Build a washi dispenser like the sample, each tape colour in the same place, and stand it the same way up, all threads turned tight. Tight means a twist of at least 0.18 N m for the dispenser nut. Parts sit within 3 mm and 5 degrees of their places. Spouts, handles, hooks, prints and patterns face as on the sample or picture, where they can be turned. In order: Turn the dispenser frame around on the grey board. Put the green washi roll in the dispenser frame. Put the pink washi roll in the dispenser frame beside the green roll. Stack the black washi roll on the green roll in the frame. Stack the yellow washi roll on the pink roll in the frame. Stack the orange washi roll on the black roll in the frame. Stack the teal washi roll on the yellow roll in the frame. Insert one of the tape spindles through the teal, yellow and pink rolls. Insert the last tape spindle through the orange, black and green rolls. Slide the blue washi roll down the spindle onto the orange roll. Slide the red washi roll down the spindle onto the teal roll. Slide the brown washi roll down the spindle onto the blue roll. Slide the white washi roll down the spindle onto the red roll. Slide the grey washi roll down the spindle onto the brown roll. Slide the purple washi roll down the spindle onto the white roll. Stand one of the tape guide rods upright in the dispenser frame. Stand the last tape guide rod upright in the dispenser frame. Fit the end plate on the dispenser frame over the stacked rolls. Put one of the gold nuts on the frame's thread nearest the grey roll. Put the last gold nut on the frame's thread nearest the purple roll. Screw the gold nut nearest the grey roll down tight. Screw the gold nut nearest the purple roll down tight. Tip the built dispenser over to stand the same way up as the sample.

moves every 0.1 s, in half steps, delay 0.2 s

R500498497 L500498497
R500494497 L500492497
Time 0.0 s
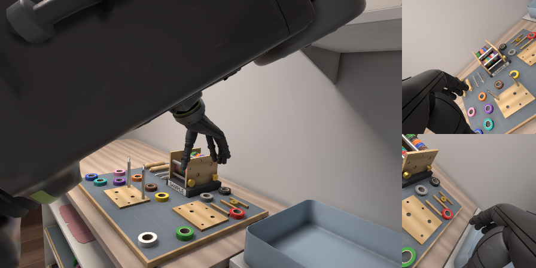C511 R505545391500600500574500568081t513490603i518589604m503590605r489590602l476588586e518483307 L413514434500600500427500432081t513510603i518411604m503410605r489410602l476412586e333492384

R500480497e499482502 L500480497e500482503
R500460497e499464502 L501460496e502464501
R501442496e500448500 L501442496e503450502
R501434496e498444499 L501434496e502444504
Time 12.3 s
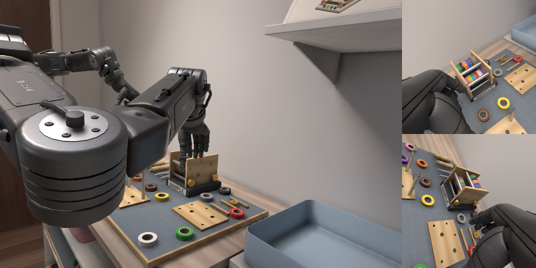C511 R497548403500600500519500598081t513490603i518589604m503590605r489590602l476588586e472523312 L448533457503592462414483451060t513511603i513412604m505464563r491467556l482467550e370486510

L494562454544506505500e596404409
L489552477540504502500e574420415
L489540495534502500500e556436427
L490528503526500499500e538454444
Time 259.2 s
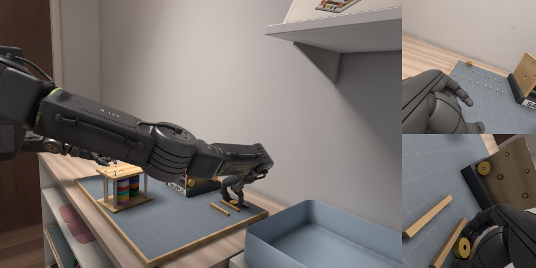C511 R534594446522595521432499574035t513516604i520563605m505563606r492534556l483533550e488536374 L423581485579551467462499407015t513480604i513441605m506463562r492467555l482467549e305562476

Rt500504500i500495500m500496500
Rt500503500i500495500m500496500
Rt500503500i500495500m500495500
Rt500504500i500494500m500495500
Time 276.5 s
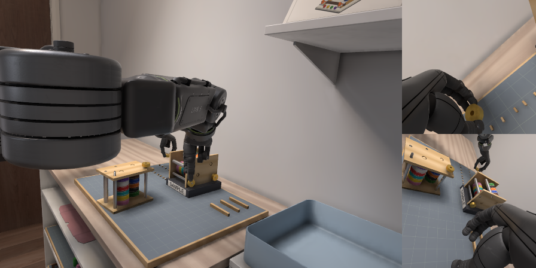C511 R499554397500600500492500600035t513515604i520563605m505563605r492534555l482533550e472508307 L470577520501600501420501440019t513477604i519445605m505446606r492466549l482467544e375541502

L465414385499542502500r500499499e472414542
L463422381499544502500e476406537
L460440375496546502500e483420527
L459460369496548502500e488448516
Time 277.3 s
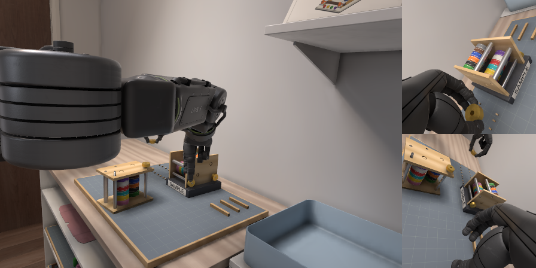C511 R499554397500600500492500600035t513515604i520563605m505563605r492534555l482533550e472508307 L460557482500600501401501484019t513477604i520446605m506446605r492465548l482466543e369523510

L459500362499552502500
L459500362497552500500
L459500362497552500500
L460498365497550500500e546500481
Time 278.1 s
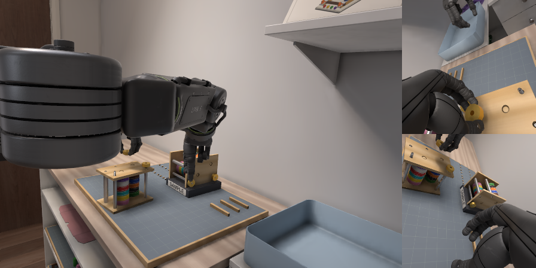C511 R499554397500600500492500600035t513515604i520563605m505563605r492534555l482533550e472508307 L448557439500600501407500538019t513477604i520446605m506446605r492465548l482466543e380523506

L486532458
Lt500490498i499503499m499507498r500499499l500499500
L495508494500504500500t500492498i499502499m499506498
hold
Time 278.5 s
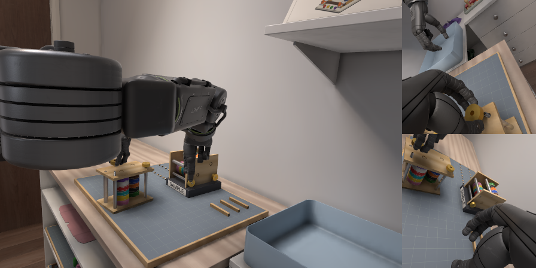C511 R499554397500600500492500600035t513515604i520563605m505563605r492534555l482533550e472508307 L445561428500600500414500551019t513477604i520446605m506446605r492465548l482466543e384524503

Lm500505498
hold
L498500499
L498504499
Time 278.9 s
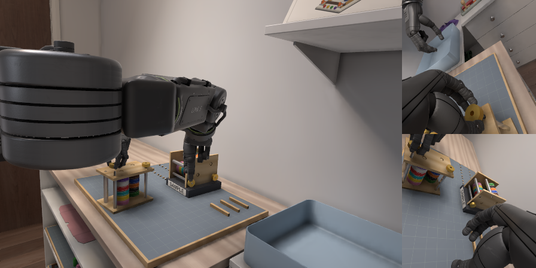C511 R499554397500600500492500600035t513515604i520563605m505563605r492534555l482533550e472508307 L444562428500600501415500552019t513477604i520445605m505446605r492464547l482465543e384524503

L501508498
L501510498
L501510498
L498508499
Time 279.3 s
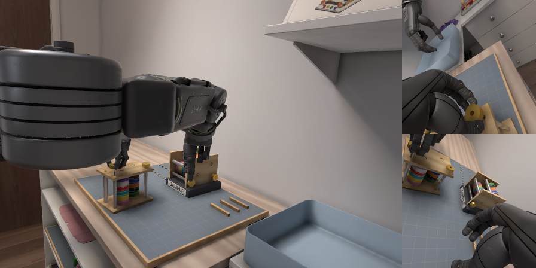C511 R499554397500600500492500600035t513515604i520563605m505563605r492534555l482533550e472508307 L445562427500600501415500552019t513477604i520445605m505446605r492464547l482465543e384525503

L498508499
L497510500
L497510500
L497510500
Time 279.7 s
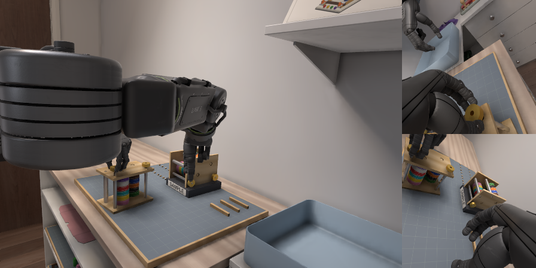C511 R499554397500600500492500600035t513515604i520563605m505563605r492534555l482533550e472508307 L445564427500600500415500552019t513477604i520445605m505446605r492464547l482465543e384526502

L497508500
L497506500
L497504500
hold
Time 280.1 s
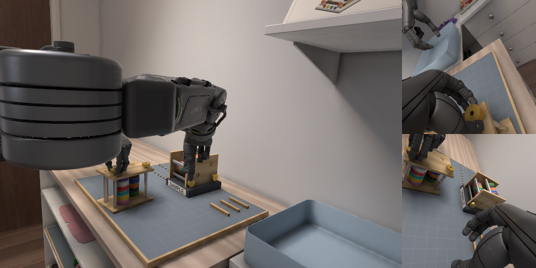C511 R499554397500600500492500600035t513515604i520563605m505563605r492534555l482533550e472508307 L445566427500600501415500552019t513477604i520445605m505446605r492464547l482465543e384527502

hold
Lt500494499i500502500m500504499
Lt500498500i500501500m500501500
Lt500501500i500499500m500499500
Lt500501500m500499500
Lt500502500i500498500m500498500
Lt500502500i500497500m500497500
Lt500505500i500494500m500493500r500501501l500501501
Ll500500502
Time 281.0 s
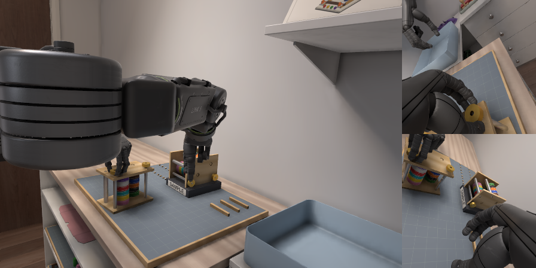C511 R499554397500600500492500600035t513515604i520563605m505563605r492534555l482533550e472508307 L445566427500600501415500552023t513479604i520444605m505443606r492464547l482465543e384527502

Li500496500r500502505l500501503
Lr500501503l501502504
L497496500r500501506l501502504
L496482502498498499500t500501500l500500502
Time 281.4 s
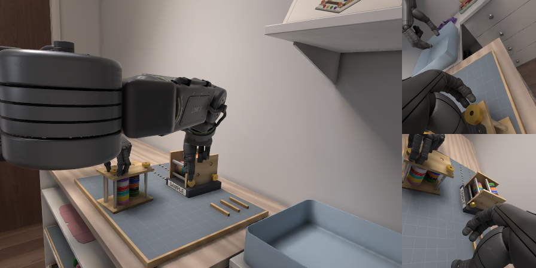C511 R499554397500600500492500600035t513515604i520563605m505563605r492534555l482533550e472508307 L445566427500600501415500552034t513484604i520438605m505437606r492466550l482466545e384527502

L495464506497496500500r500500504l500500501
L495440521490492500500l500500501
L493424537483488500500
L491430560474482501500l500500501
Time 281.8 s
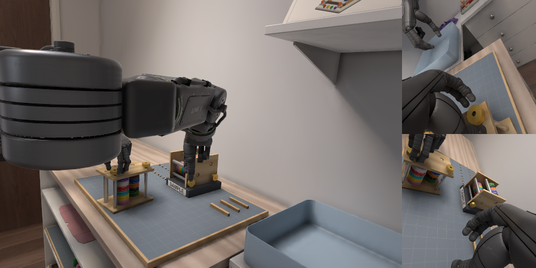C511 R499554397500600500492500600035t513515604i520563605m505563605r492534555l482533550e472508307 L445563428500600500414500551035t513484604i520437605m505437606r492466555l482467548e383525503

L489448576466476503500l500500501
L488472585460472503500
L487488589460470503500
L487496592460470503500
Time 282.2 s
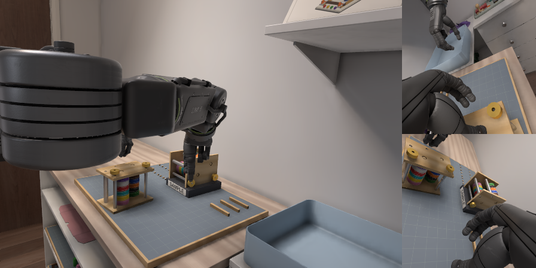C511 R499554397500600500492500600035t513515604i520563605m505563605r492534555l482533550e472508307 L444553436500599485409506542035t513484604i520437605m505437606r492466556l482467550e371524509

L487500592460470503500
L486502591459470502500
L486502591459470502500
L486502591459470502500e417508502
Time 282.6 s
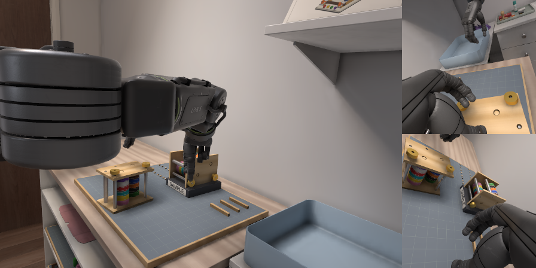C511 R499554397500600500492500600035t513515604i520563605m505563605r492534555l482533550e472508307 L443552450502593464404511524035t513485604i520437605m505437606r492466556l482467550e355527512

L486502591460470503500
L487502589460470503500
L485504588459470502500
L485504588459470502500
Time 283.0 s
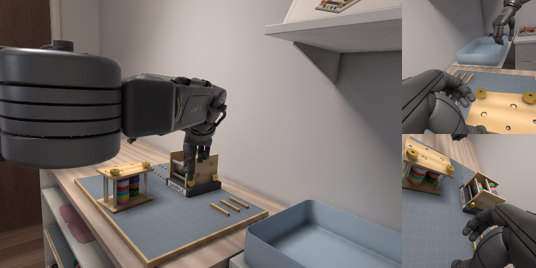C511 R499554397500600500492500600035t513515604i520563605m505563605r492534555l482533550e472508307 L441552464508583445401513505035t513485604i520437605m505437606r492466556l482467550e342529512

L485504588459470502500
L485504588459470505500
L485504588460470503500
L486504584460472503500
